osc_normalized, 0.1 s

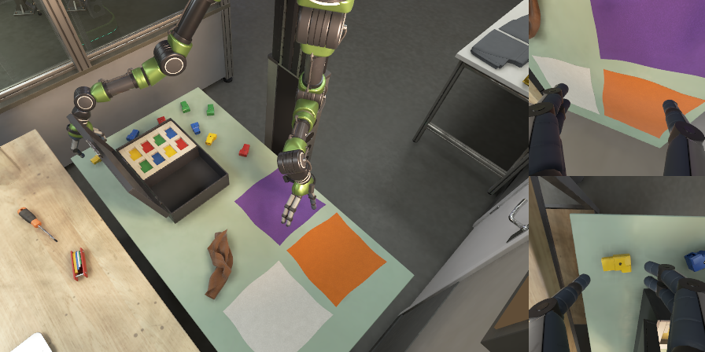R 687 -369 932, 0 0 -100, -99 -11 0, 76, tips 0 -47 146, 12 46 147, -12 46 147. L 282 427 980, 33 34 -88, -94 6 -33, 126, tips 0 75 145, 12 -74 147, -12 -74 147. Base. Camera 790 743 2084, -39 -39 -83, -74 67 3

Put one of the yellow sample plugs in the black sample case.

[0.000, 0.000, 0.000, 0.000, 0.000, 0.000, -0.21, 0.000, 0.000, 0.000, 0.000, 0.000, 0.000, 0.000, 0.000, 0.000, 0.000, 0.000, 0.000, 0.000, 0.000, 0.000, -1.00, 0.000, 0.000, 0.000, 0.000, 0.000, 0.000, 0.000, 0.000, 0.000, 0.000, 0.000, 0.000]
